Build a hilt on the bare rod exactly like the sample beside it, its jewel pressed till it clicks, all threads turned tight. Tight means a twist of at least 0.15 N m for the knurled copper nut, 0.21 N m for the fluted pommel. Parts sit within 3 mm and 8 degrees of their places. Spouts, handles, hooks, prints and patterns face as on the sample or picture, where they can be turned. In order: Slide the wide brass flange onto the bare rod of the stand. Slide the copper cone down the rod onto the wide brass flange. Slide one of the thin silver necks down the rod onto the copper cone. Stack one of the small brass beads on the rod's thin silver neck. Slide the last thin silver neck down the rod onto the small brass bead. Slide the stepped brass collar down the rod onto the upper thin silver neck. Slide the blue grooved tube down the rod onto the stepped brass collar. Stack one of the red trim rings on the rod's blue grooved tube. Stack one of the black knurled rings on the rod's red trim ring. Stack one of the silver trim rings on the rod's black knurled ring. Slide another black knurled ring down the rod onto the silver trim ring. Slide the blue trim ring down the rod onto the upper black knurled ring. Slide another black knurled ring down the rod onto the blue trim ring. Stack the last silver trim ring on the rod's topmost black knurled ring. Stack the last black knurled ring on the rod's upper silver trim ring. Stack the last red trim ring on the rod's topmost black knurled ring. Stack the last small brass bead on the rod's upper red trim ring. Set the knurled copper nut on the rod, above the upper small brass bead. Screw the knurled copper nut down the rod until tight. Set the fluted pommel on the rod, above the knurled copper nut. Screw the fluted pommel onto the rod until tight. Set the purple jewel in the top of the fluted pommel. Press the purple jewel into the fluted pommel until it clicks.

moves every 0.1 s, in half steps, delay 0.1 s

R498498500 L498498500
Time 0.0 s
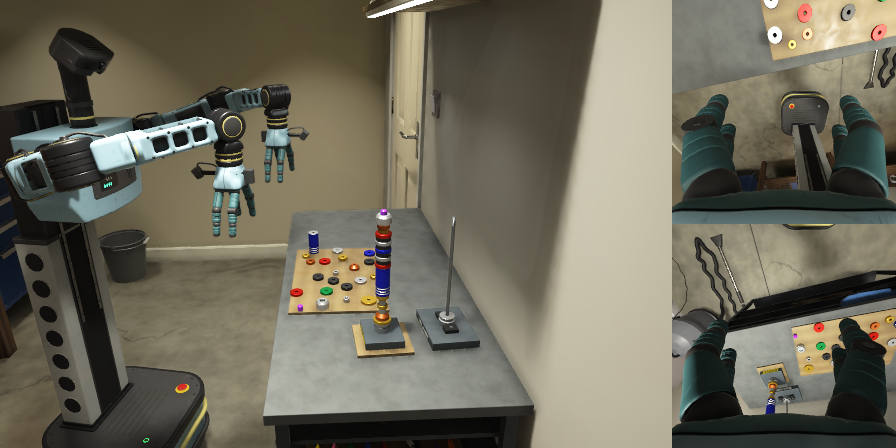C522 R436603514500600500519500598112t519434631i519566631m481566631r481434631e370558476 L453599604500600500482500402112t519566631i519434631m481434631r481566631e403555662

L500498500500502498500
L505498495501506494500
L514498486499514484500
L526496473499524472500
L540490459501538459500
L552480445503550445500
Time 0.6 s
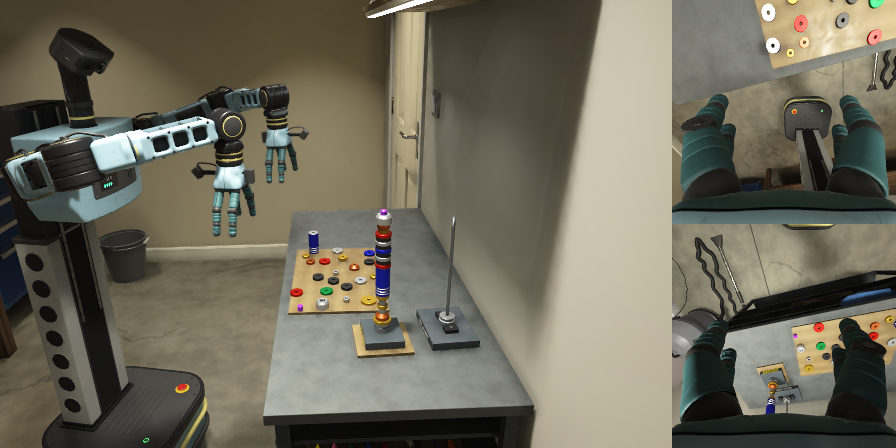C522 R436603514500600500519500598112t519434631i519566631m481566631r481434631e370558476 L456599602507600500475501403112t519566631i519434631m481434631r481566631e403555661

L559464426505566432500e506502487
L562446409509580419500e504502489
L558426397516592408500e505508493
L553412402528598396500e501508504
L549404425543600390500e497512519
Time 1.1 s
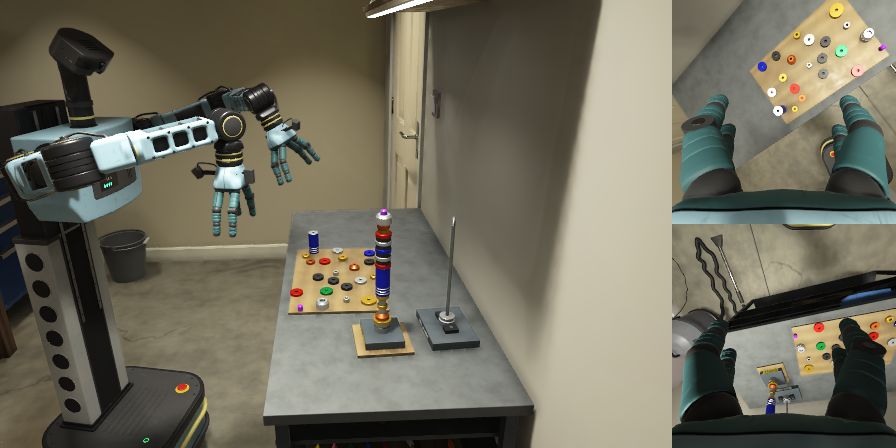C522 R436603514500600500519500598112t519434631i519566631m481566631r481434631e370558476 L469591587551585490439528426112t519566631i519434631m481434631r481566631e404555658

L545406466564594384500e490516538
L540414510588584382500e483526557
L528424538608572377500e475532571
L508432547621562373500e466534578
L480440542633554369500e459534582
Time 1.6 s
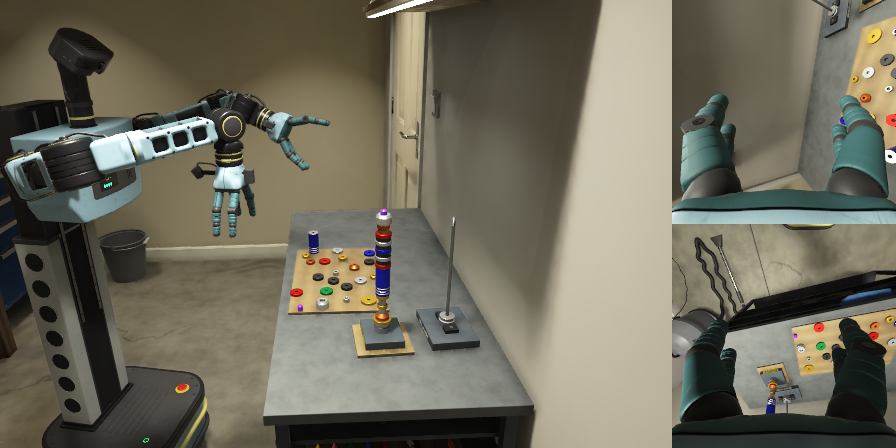C522 R436603514500600500519500598112t519434631i519566631m481566631r481434631e370558476 L480571580589536471462593498112t519566631i519434631m481434631r481566631e401558667

L450446530642546366500e452536581
L426448518648540361500
L410452508651534354500
L401462504654530349500
L402486506656524347500
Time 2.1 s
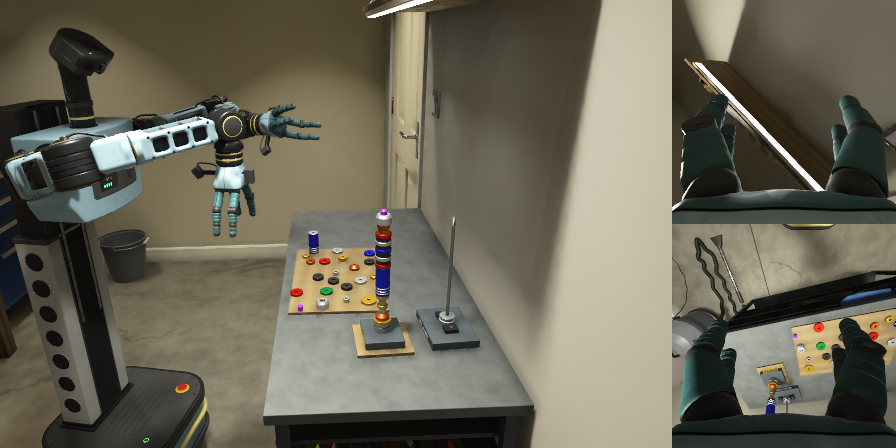C522 R436602514500600500519500598112t519434631i519566631m481566631r481434631e370558476 L471558586584486448553537576112t519566631i519434631m481434631r481566631e391564683

L409520515658518349500
L426556528659512355500
L447586545658506363500
L468602564656502373500
L487610581649498385500
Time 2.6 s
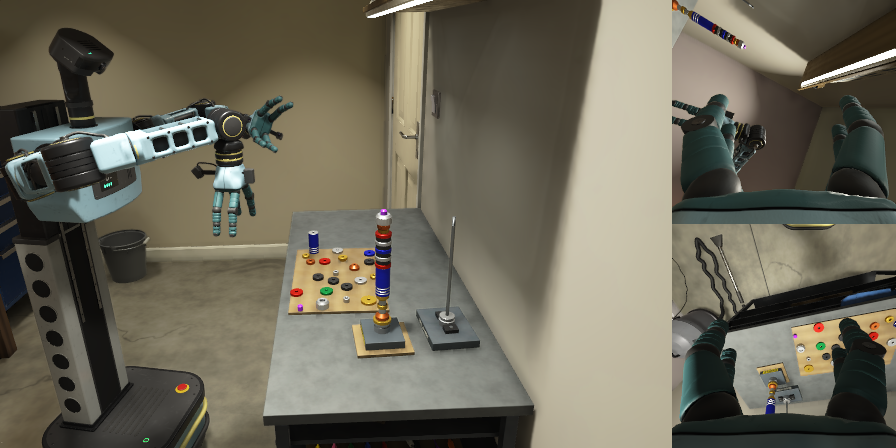C522 R436602514500600500519500598112t519434631i519566631m481566631r481434631e370558476 L453563589556490418526408529112t519566631i519434631m481434631r481566631e376568695

L504610597643496398500
L518602609634494413500
L523586614622494428500
L527570615610492440500
L524554610598490452500
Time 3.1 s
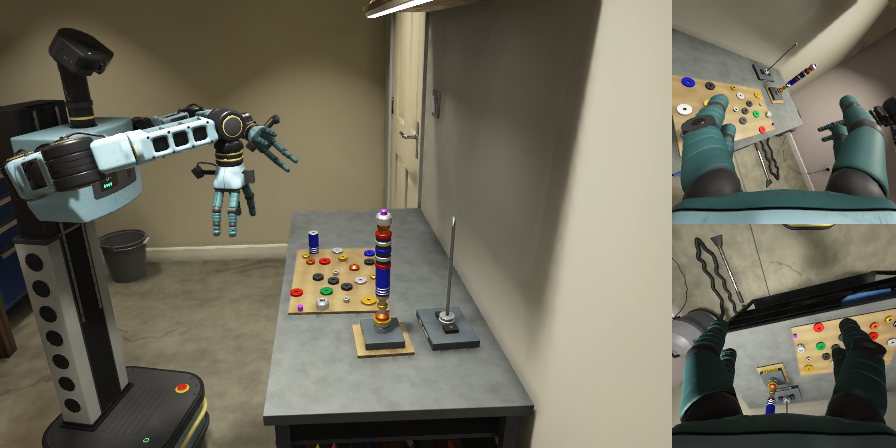C522 R436602514500600500519500598112t519434631i519566631m481566631r481434631e370558476 L454586609565528429460434437112t519566631i519434631m481434631r481566631e364574701

L520540598583490462500
L515528581566492471500
L510518561549492480500
Re502498502 L506510539533494489500e492512501
L502504522e498510500
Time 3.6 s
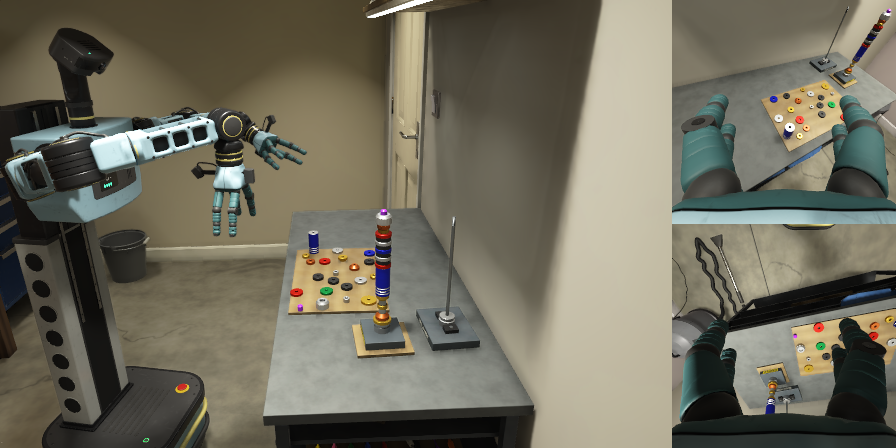C522 R436602514500600500519500598112t519434631i519566631m481566631r481434631e370558476 L459595629578543454453492412112t519566631i519434631m481434631r481566631e357577703

hold
L498500502502500500500
hold
L498498498
hold
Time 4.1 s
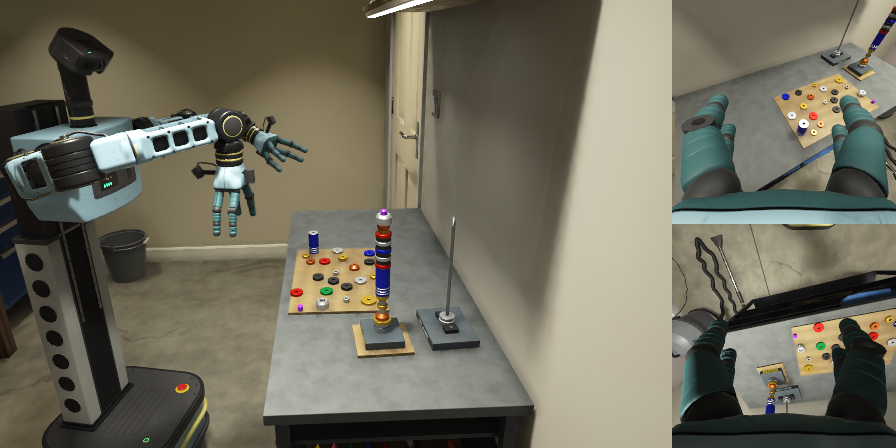C522 R436602514500600500519500598112t519434631i519566631m481566631r481434631e370558476 L459596632580544459454500411112t519566631i519434631m481434631r481566631e357579703

hold
hold
L495496497
hold
hold
L496498499
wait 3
B503497499
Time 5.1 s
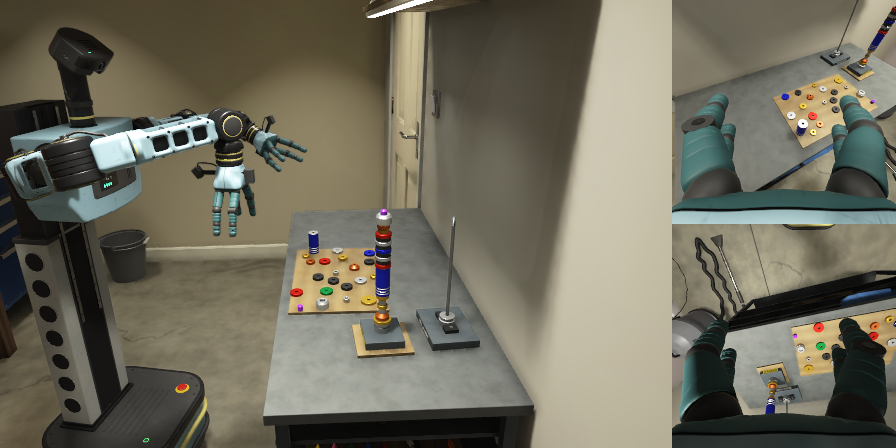C522 R436602514500600500519500598112t519434631i519566631m481566631r481434631e370558476 L459595632580544459454500411112t519566631i519434631m481434631r481566631e357579703

B508492498
B516484496
B523477494
B529471492
B534465490
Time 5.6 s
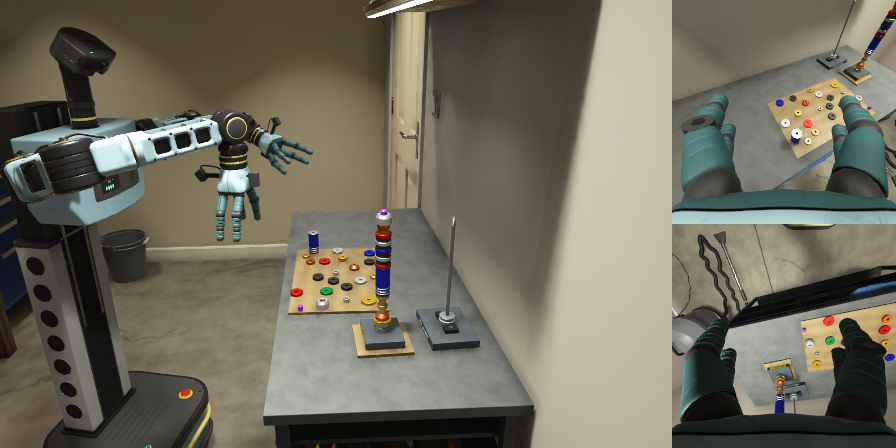C522 R441602504500600500520500598112t519434631i519566631m481566631r481434631e373558468 L466595621579544458453500412112t519566631i519434631m481434631r481566631e363578695

B538460489
B542457488
B545454487
R498500498 B547452486
B547451487
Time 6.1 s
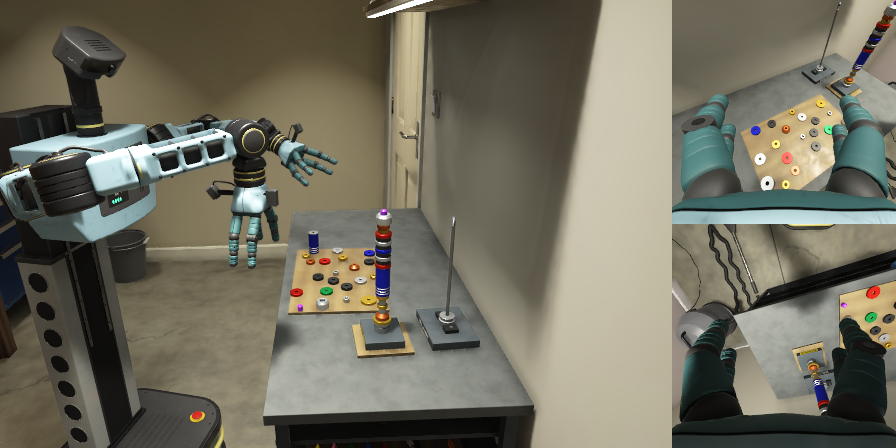C522 R455602471500600500525500597112t519434631i519566631m481566631r481434631e385558440 L485595587577544454449500414112t519566631i519434631m481434631r481566631e385578668

B547452487
B546454487
B543456488
B539460489
B534465490
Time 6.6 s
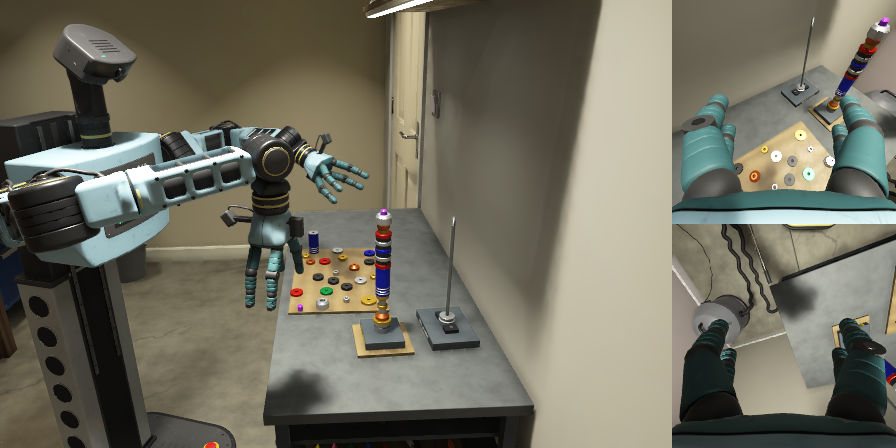C522 R468603434500600500529500596112t519434631i519566631m481566631r481434631e397558406 L504596548575544451445500416112t519566631i519434631m481434631r481566631e408579634

B529470491
B524476493
B517483495
B510490497
hold
